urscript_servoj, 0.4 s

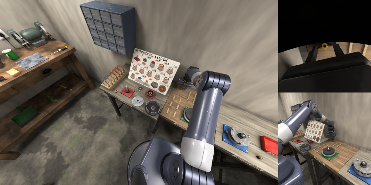R joints -13 68 48 1 58 0, 681 144 22, 9 3 -100, 23 -97 -1, 51. Torso joints 520. Base. Camera 3 193 715, 49 31 -82, 53 -85 0
servoj([-0.2237, 1.1826, 0.8464, 0.0104, 1.0128, -0.0084])
rq_move(137)
set_torso([0.520])
set_base([0.000, 0.000, 0.0000])

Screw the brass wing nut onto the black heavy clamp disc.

servoj([-0.2148, 1.1026, 0.9211, 0.0109, 1.0199, 0.0219])
rq_move(150)
set_base([0.000, 0.000, 0.0003])
